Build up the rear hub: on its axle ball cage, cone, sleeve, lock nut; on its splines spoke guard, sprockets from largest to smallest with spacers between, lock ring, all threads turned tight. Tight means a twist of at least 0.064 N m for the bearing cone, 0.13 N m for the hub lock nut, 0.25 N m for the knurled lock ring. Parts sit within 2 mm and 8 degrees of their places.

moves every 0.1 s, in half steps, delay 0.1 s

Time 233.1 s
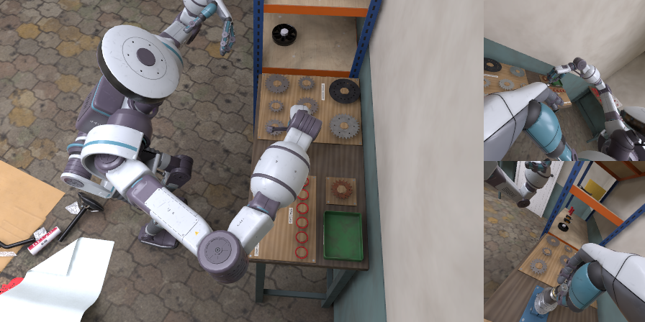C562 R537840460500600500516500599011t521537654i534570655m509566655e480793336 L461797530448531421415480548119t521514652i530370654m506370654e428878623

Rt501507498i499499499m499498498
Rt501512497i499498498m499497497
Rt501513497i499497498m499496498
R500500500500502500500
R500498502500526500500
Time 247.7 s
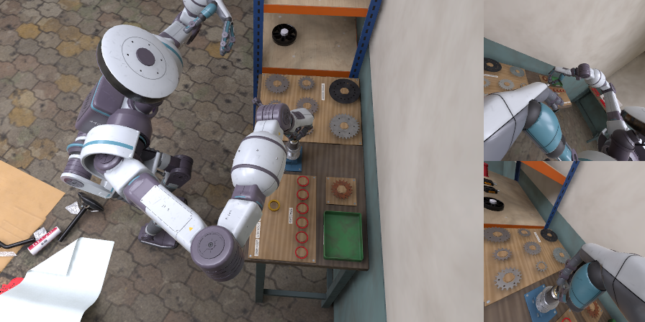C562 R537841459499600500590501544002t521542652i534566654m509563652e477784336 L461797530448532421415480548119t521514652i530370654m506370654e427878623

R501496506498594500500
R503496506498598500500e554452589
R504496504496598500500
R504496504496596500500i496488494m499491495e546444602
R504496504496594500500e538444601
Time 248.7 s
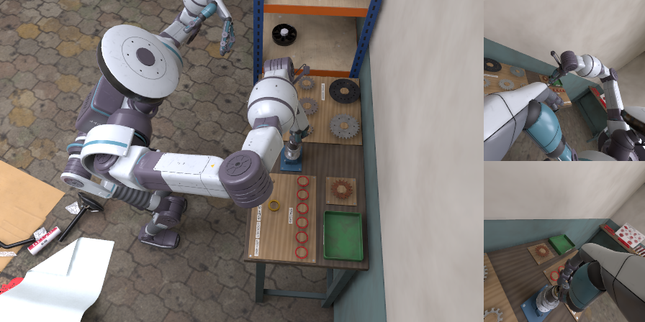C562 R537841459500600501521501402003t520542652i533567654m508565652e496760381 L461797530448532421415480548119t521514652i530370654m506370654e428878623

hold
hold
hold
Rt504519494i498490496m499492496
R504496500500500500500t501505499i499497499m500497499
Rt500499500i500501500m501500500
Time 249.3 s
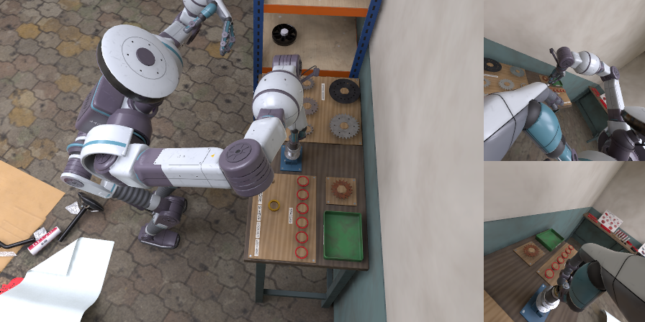C562 R537841459500600500513500401003t519543652i534567654m508565653e496759384 L461797530448531421415480548119t521514652i530370654m506370654e427878623

R504496500500498500500m501501500
R504496500500494500500t500500499i500501500m500501500
R504498502500488500500t500500499m500501499
R504498502500466500500t500498499i499503499m500503499
R504498502500446500500t501493501i500510500m500510500e485494470
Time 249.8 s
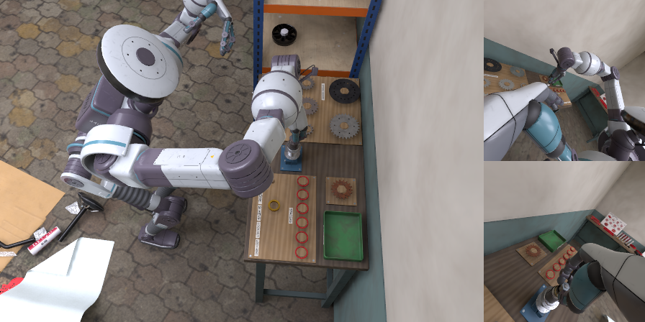C562 R537840459500600500520500402009t519540652i534570654m508569653e496759383 L461797530448531421415480548119t521514652i530370654m506370654e427878623

R502498500500458500500t502490501i500514500m500515500
Rt502493502i500510501m500515501
Rt501498501m500507501
Rt501502500m500500501
hold
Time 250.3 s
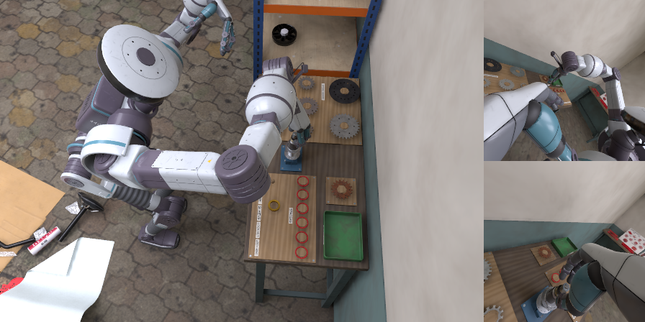C562 R538840459500600500542500409032t521531653i533583655m509585654e494758379 L461797530448531421415480548119t521514652i530370654m506370654e427878623

hold
R500500500500456500500
R502500502500412500500e472508428
R500498498500392498500
R498498498502390498500e453528388
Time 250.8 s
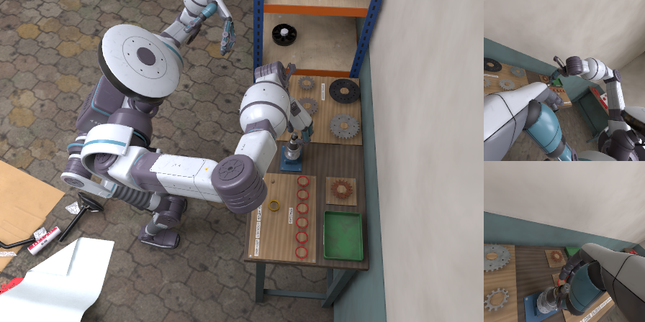C562 R538840460499600499574500433029t521533653i533583655m509583654e491759372 L461797530448531421415480548119t521514652i530370654m506370654e427878623

R498500498502390500500
R500498500502392498500e449554387
R500500500504400498500
R500500498504408500500e459556419
R500500498504416500500
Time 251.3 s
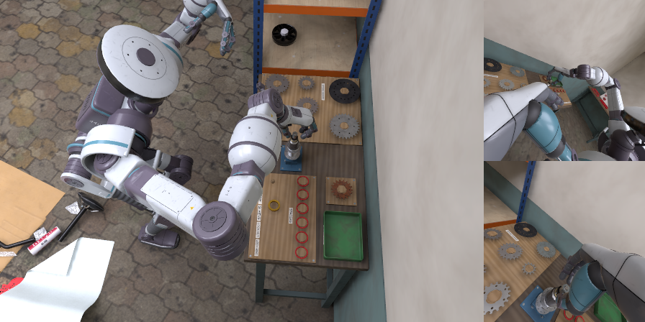C562 R538840460500600498597501523029t521533653i533583655m509583654e480770345 L461797530448531421415480548119t521514652i530370654m506370654e427878623

R500498500504422498500e476548451
R500500498504426500500
R502498498502444500500
R502502498502472500500
hold
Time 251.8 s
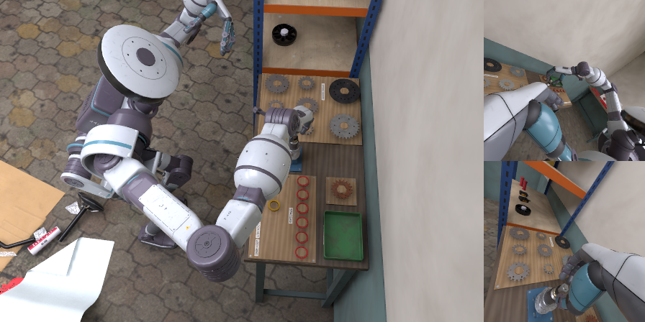C562 R538840460501600499566500575029t521533653i533583655m509583654e475781335 L461797530448531421415480548119t521514652i530370654m506370654e427878623

R500500500
hold
Rt500502500i500496500m500497500
Rt500504500i500495500m500495500
Ri500495500
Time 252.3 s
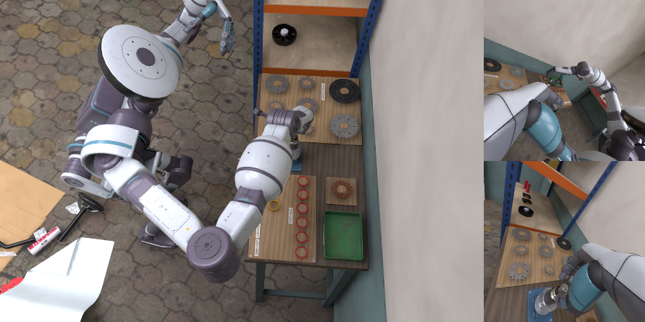C562 R538840460500600500566500576025t521535653i533580655m509580654e475782334 L461797530448531421415480548119t521514652i530370654m506370654e427878623

Rt500503501i500494500m500495500
Rt500498500i500495500m500495500
Rt500498500i500494500
Ri500494500m501495500
Ri500494500m501495500
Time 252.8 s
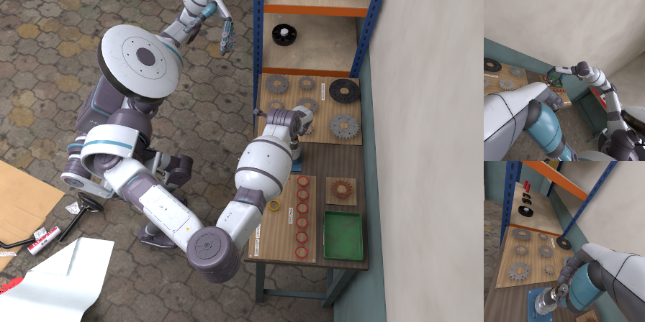C562 R538840460500600500566500576018t521535653i533573655m509574654e475782334 L461797530448531421415480548119t521514652i530370654m506370654e427878623

Ri500494500m500495500
Ri500494500m500495500
Ri500498499m500495500
Rt500505499i500497498m500499499
Rt501514497i499493497m499496497
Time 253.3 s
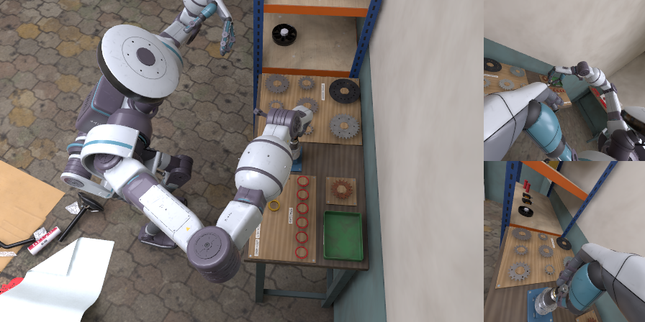C562 R538840460500600500566500576012t521535653i534566655m509567655e475782334 L461797530448531421415480548119t521514652i530370654m506370654e427878623

Rt502524493i497488495m499491494
Rt503530490i496485494m499487493
Rm499489495
R502498502500516500500t503529490i496484494m498488495e498482504
R500498502500544500500i496483493m498489495
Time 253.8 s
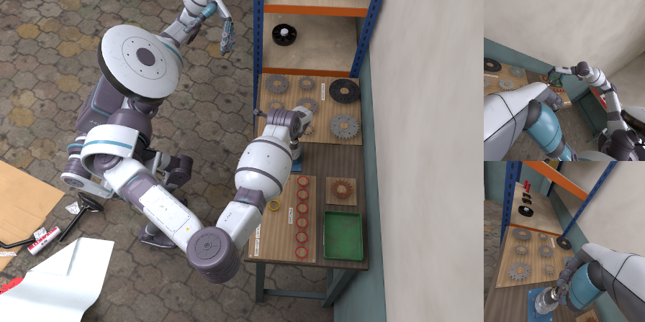C562 R538840460500600500569500573004t521540653i533565654m509564652e475781334 L461797530448531421415480548119t521514652i530370654m506370654e428878623

R500498500500564500500t503529489
R502500500500570500500e510452533
R502500502500572500500e524468539
R502500502500572500500e537492545
R502500502500572500500
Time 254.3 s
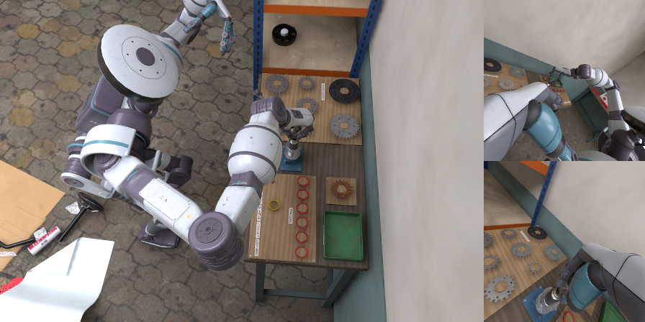C562 R537840459500600500597500526003t518541652i534562654m508565653e477773340 L461797530448532421415480548119t521514652i530370654m506370654e427878623

R502500502498572500500t508528490m499488494
R502498502498572500500e536458573
R502498500498574500500t510528490m499487493
R502500500498574500500
R502500500498572500500e533472578
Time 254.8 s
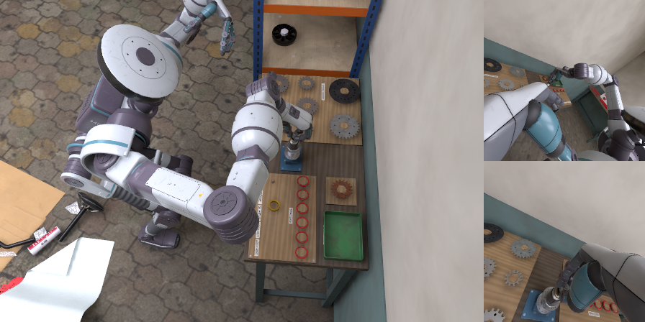C562 R537840459500600501592501462002t516541652i534561654m508566654e486768355 L461797530448532421415480548119t521514652i530370654m506370654e427878623

R502498502498556500500t512528490m500486493
R500498502498530500500
hold
Rt513527490m499486493
R502500502
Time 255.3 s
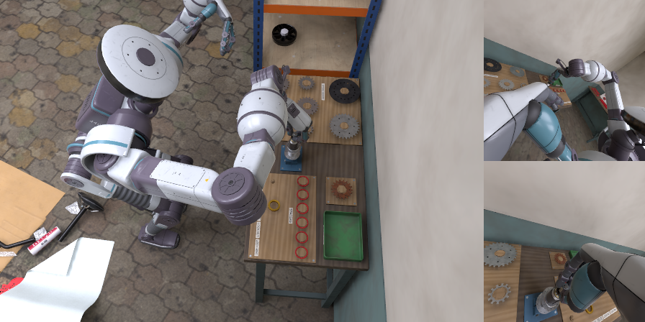C562 R537840459500600500576500435002t517541652i534561654m509567654e491764366 L461797530448532421415480548119t521514652i530370654m506370654e428878623

Rt506514496i497493497m499493497
Rt499500500i500499500m499500500
R502500502500500500500i500500499
Rt500499500i500500499m500501500
Ri500501500
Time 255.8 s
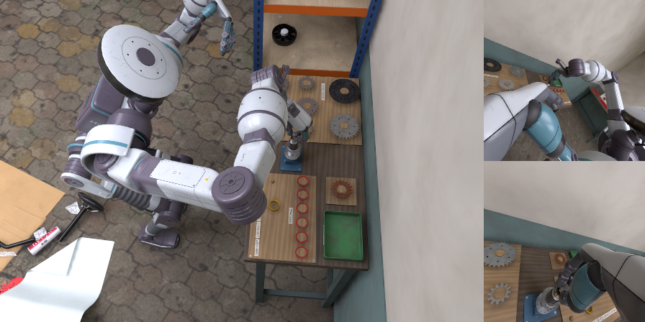C562 R538840459500600500576500435005t515539652i535563654m509568655e492764367 L461797530448531421415480548119t521514652i530370654m506370654e427878623

R500500502500498500500t501499500i500501500m501502500
Rt502496500i500505500m501506500
Rt504492500i500513500m500512499
Rt504490501i499521500m500516499
Rt503494501i499518500m500510500
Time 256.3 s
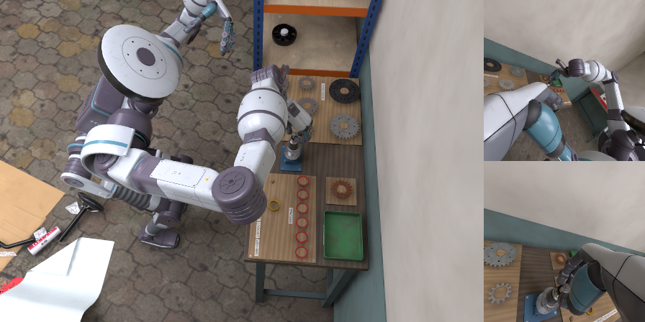C562 R538840459500600500577500436020t518534652i535571654m509577654e492764367 L461797530448531421415480548119t521514652i530370654m506370654e427878623

Rt502499501i499508501m500503501
Rt501502500
Rt501503500i500498501
R502500500500482500500t501503500m500499500
R502500500500446500500e476512447
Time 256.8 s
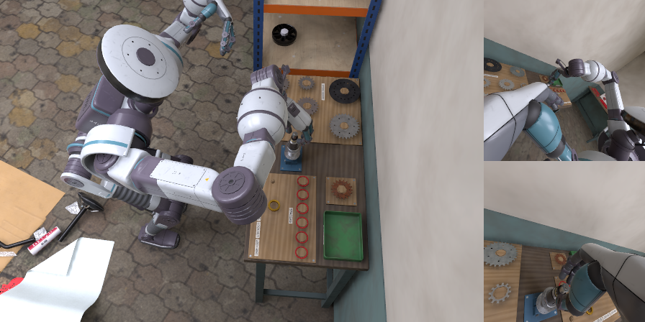C562 R538840459500600500577500437031t521532653i534583655m509583655e492764367 L461797530448531421415480548119t521514652i530370654m506370654e427878623

R500500498502420500500
R498498498502412500500e458538409
R498500498502410500500
R500500500502410498500e455548416
R502500500502412498500
